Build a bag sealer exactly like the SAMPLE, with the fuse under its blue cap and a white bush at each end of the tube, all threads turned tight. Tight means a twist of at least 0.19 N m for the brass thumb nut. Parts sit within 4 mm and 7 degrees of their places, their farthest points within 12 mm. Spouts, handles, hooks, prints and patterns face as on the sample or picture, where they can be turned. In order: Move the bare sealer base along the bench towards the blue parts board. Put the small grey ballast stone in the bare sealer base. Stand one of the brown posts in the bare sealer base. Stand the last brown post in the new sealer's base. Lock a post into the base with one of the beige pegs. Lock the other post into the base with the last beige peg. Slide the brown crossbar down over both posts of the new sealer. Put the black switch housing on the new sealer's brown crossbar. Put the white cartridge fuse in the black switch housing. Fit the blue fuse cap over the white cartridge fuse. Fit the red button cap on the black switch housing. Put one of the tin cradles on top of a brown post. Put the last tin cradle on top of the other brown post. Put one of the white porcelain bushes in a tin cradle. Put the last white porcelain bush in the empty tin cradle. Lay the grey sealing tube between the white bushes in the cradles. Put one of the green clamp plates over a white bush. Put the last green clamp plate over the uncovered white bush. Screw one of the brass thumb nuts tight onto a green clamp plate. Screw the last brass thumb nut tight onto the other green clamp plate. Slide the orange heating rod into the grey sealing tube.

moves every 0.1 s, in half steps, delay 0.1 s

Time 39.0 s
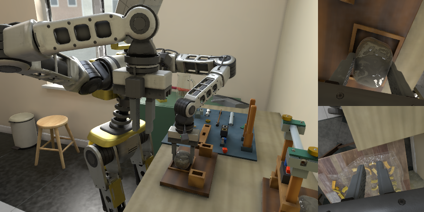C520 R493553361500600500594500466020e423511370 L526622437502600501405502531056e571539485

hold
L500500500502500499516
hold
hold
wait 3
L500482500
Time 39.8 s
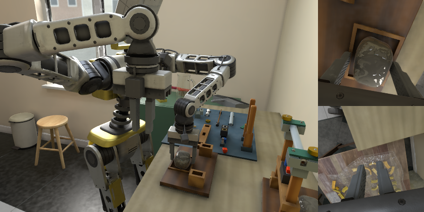C520 R493553361500600500594500466020e423511370 L526622437502600501405502531072e571539485

L500462500
L500448500
L500444500
L507450505
L517458511
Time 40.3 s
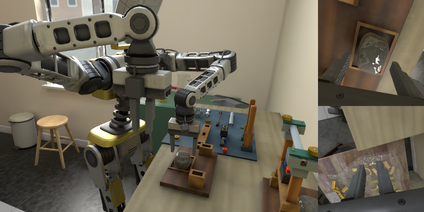C520 R493553361500600500594500466020e423511370 L526610437503600501405502531072e572531488

L535454523e517466546
L551446533e524462566
L563440541
L570440546500502503471
L572438549
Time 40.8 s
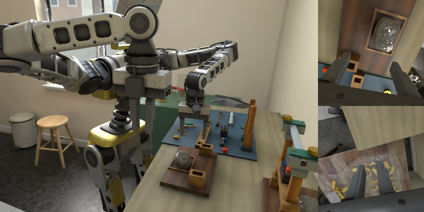C520 R493552361500600500594500466020e423511370 L537597445502600501405502531072e576524501

L572436549
L574438548
L574440548
L578446549500502500500e495490578
L581454553e491494573
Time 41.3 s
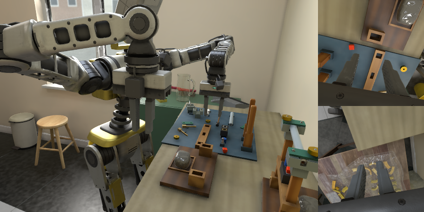C520 R493553361500600500594500466020e423511370 L560578459501600500405501532043e578520531

L585464554
L586474556
L589486556500502500500
L590494558
L590498560
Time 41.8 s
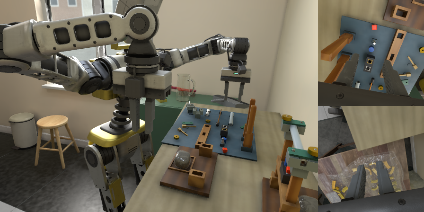C520 R493553361500600500594500466020e423511370 L584571475500600499406500533043e576524548

L589498559
L582498551500502500500e492504522
L571498545
L554498536
L536500524
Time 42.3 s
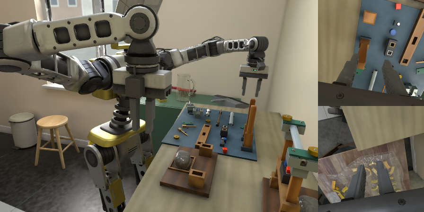C520 R493552361500600500594500466020e423511370 L604570488500600499406500534043e574526554

L519500510
hold
hold
hold
hold
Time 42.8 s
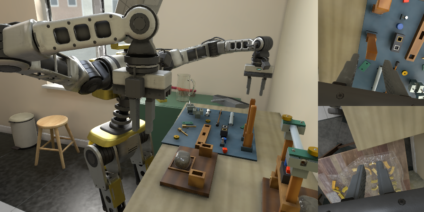C520 R493553361500600500594500466020e423511370 L609570492500600500406500534043e574526554

L500516500
L498534501501500502500
L498542501
L500542500
L500538500
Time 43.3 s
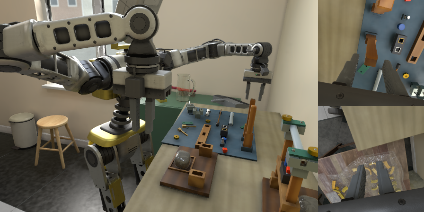C520 R493553361500600500594500466020e423511370 L609577492499600500406499534043e574528554

L500534500
L500526500
L500516500
hold
hold
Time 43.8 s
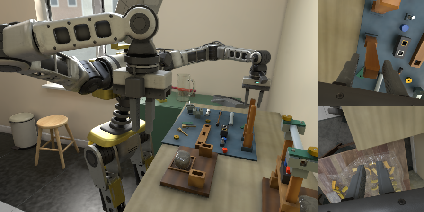C520 R493553361500600500594500466020e423511370 L609584492499600500406499534043e574531555

L500500500500500500460
L500500500500500500460
L500500500500500500469
hold
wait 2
L500484500
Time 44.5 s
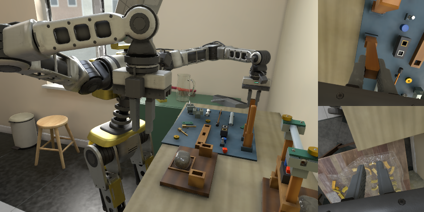C520 R493553361500600500594500466020e423511370 L609584492499600500406499534020e574531555

L500466500
L500450500
L499442498
L495452497
L489466493e497482497
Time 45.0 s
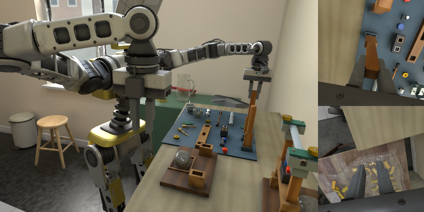C520 R493553361500600500594500466020e423511370 L609573492500600500406500534020e574528554

L472478482
L453482469
L434486456
L422488448
L417490444
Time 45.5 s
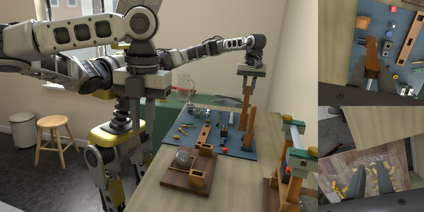C520 R493553361500600500594500466020e423511370 L596568484500600500406500534020e575525552

L416492443e506476464
L416492443
L414490444
L414490444
L417492444500500500500
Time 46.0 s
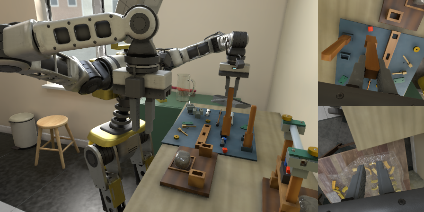C520 R493553361500600500594500466020e423511370 L573565468500600500406500534020e576519541

L421494446e497468437
L425498451e494472440
L442502462
L460508474
L480516485
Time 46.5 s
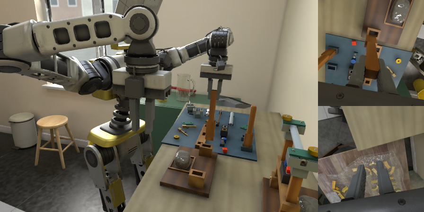C520 R493553361500600500594500466020e423511370 L554565455500600501406500534020e576512524

L493522495
L500514500
hold
L500500500
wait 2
L500508500
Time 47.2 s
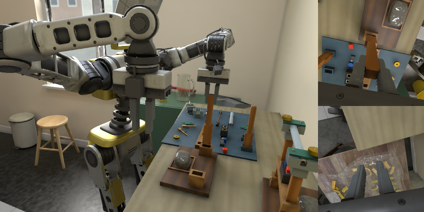C520 R493553361500600500594500466020e423511370 L552568454500600500406500534020e576513522

L500514500
L500516500
L500518500499500498500
L500522500
L500524500
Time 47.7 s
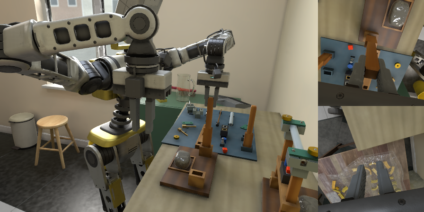C520 R493553361500600500594500466020e423511370 L552572454500600500406500534020e577515521

L503532500
L503540500
L503544500
L503544500
L503544500
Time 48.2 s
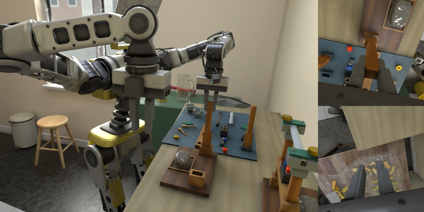C520 R493553361500600500594500466020e423511370 L552576454501600500406501534020e578517521

L503546500
L503546500
L503542500
L503536500
hold
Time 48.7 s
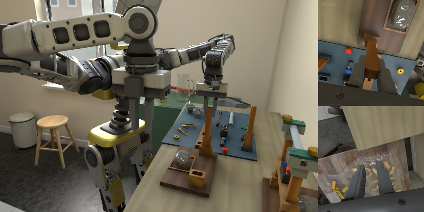C520 R492552362500600500594500466020e423511370 L552581454500600500406500534020e578519520

hold
L501518502e500500500
L500504500500500500515e498494501
L500502500e500496503
hold
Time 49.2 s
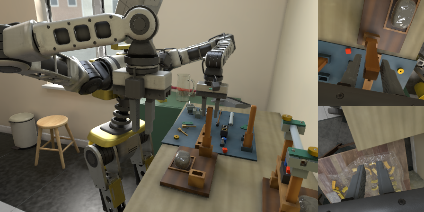C520 R493553361499600500594500466020e423511370 L552582454500600500406500534035e578519520

L498496501
hold
hold
hold
L500482500
L500462500
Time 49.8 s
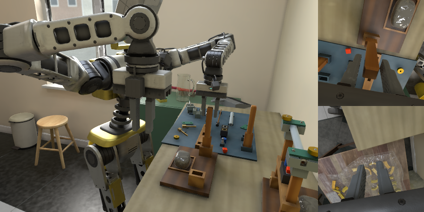C520 R493552361500600500594500466020e423511370 L552581454500600500406500534035e578518520

L500448500
L500442500
L503454500500502500500
L506472500500506500500
L514486504500512500500
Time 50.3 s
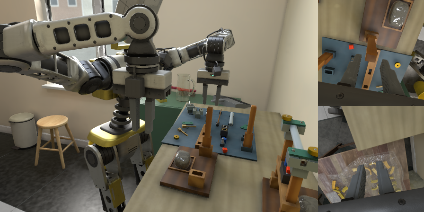C520 R493553361500600500594500466020e423511370 L552569454501600500406501535035e576513522

L524492506500520500500
L532498510501528502500
L536500512500534500500
L540502513500536500500
L540504513500538500506e503510519
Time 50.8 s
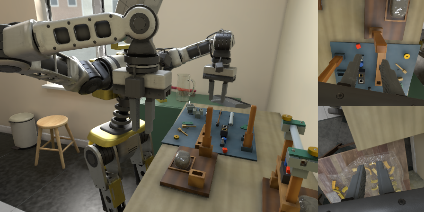C520 R493553361500600500594500466020e423511370 L559566456500600500416500554035e577516526

L542504512500538500500
L542504512500538500500
L542504512500536500500
L542504512500536500500
L542504512500538500500
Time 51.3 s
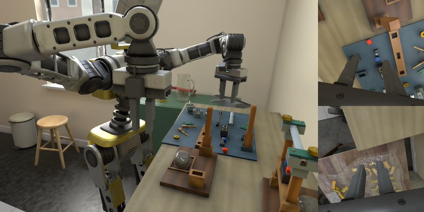C520 R493553361500600500594500466020e423511370 L570567460500600500440500580041e578519531

L540504513500538500500
L540504513499538498500
L540504513499538498500
L542504512502538499500
L542504512502538499500
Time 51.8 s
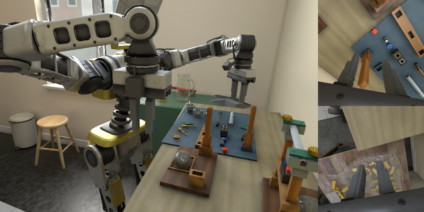C520 R493553361500600500594500466020e423511370 L583568464500600499476501597041e579524535

L540504513500538500500
L540504513500538500500e499502508
L542504512500536500500
L540504511500536500500
L536504512500534500500
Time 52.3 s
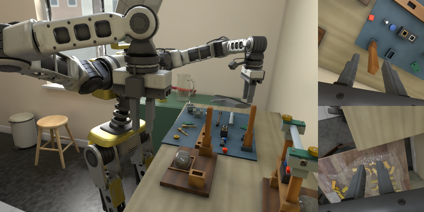C520 R493553361500600500594500466020e423511370 L594569467500600500512500599041e579525537

L532504510500530500500
L525502508502524499500
L517502504500516497500
L507500502
L501500502500502500500
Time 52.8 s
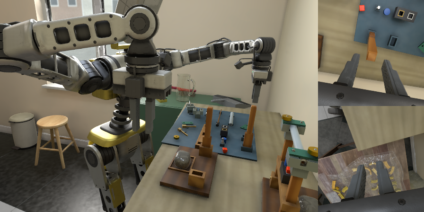C520 R493553361500600500594500466020e423511370 L601570469500600500533500594041e579526537

L500500500
hold
hold
L500516500
L500534500500498500500
L501542502
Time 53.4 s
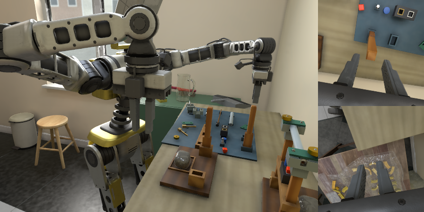C520 R493553361500600500594500466020e423511370 L601571469500600500534500594041e579527537

L501542502
L500540500
L500534500
L500526500
L500516500
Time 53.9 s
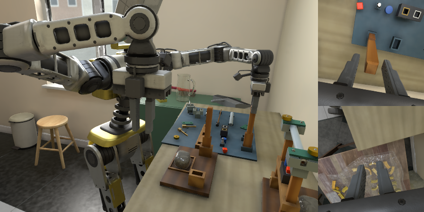C520 R493553361500600500594500466020e423511370 L601582469500600500533500594041e580531538

L500508500
hold
hold
L500500500500500500460
hold
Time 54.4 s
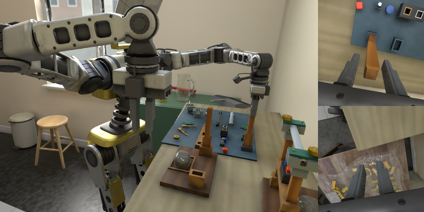C520 R493553361500600500594500466020e423511370 L601585469500600500533500594035e580532538

hold
hold
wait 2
L500482500
L499462498
L491450492e498474491
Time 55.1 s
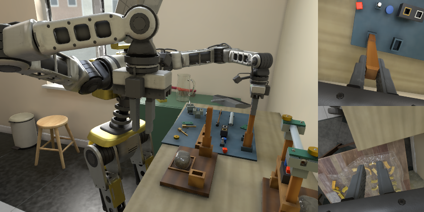C520 R493553361500600500594500466020e423511370 L601583470500600500533500594018e580532538

L480450483
L461462462
L441478445
L429486434
L421488428498502501500
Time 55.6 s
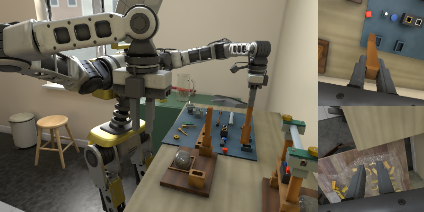C520 R493553361500600500594500466020e423511370 L593573462500600500533500594018e580526532

L420486426e496480433
L420488426e491478427
L423488426e487480425
L421486425
L420486426
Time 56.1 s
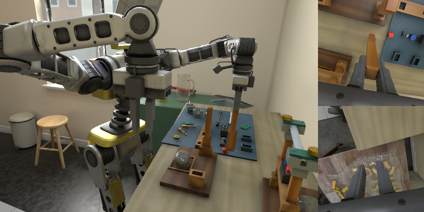C520 R493553361499600500594500466020e423511370 L569569439500600500534500594018e577520508

L421486428
L421486428
L421488428
L424490428500502500500
L429492434
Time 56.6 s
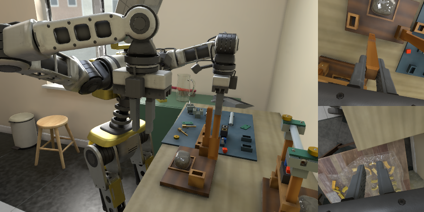C520 R493553361500600500594500466020e423511370 L549565421500600500534500594018e569518490

L444498448
L459506464e468496465
L479516481
L494520492
L500514500
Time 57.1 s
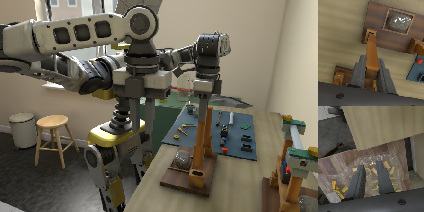C520 R493553361500600500594500466020e423511370 L535566408500600500535500594018e559517476

L500506500
hold
hold
hold
L501506502
L503514500
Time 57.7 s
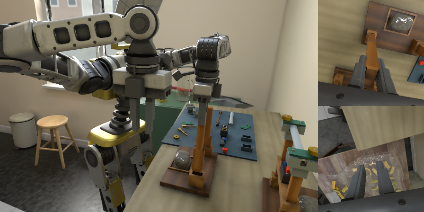C520 R493553361500600500594500466020e423511370 L535568408500600500535500594018e559518476

L503518500
L502518499
L500520500
L500524500
L500532500
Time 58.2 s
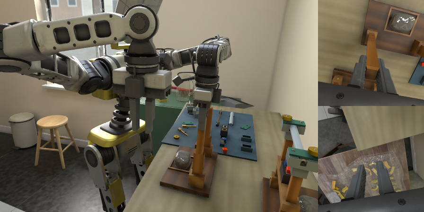C520 R493552361500600500594500466020e423511370 L535572408500600500535500594018e560520476

L500540500
L500546500
L500546500
L502546499
L502548499
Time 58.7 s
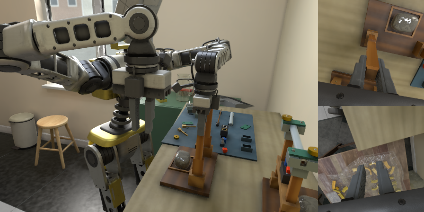C520 R493553362500600500594500466020e423511370 L535578408500600500534500594018e561522476

L500548500
L500544500
L500536500
hold
hold
L500518500
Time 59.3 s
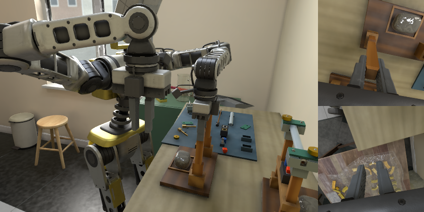C520 R493552362500600500594500466020e423511370 L535582408500600500534500594018e561525475

L500504500500500500515
L501500502
hold
hold
hold
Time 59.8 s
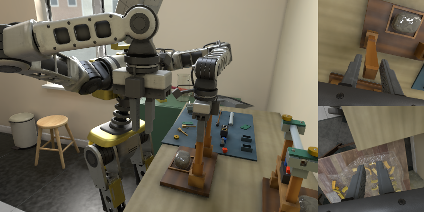C520 R493552361500600500594500466020e423511370 L535581408500600500534500594033e562525476

hold
L500484500
L500464500
L500448500
L498442501
L503454503
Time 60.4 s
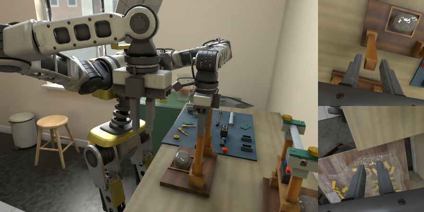C520 R493552361500600500594500466020e423511370 L535575408500600500534500594033e561521476

L508470509499502498500
L525486526496504493500
L539500543496504485500
L553510560493504480500e540482566
L565516571491506476496
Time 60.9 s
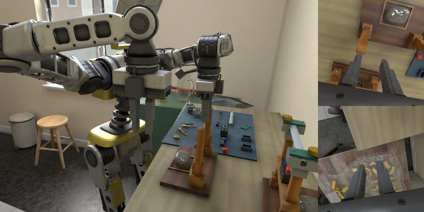C520 R493553361500600500594500466020e423511370 L540567414506600497537500593033e564517482

L570518577489508475500
L568518578489508475500
L568518578489508475500
L568518578491508476500
L568520578491508476500
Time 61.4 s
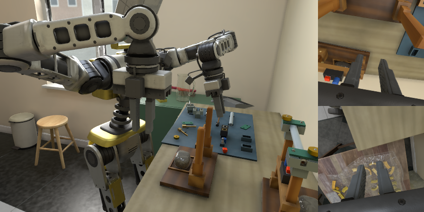C520 R493553361500600500594500466020e422511370 L559572435528595486543501590029e575515507

L569518576488508476500
L563516569489506478500e505520603
L554514562492506481500e497518593
L539508546493504485500
L524506529495502491500
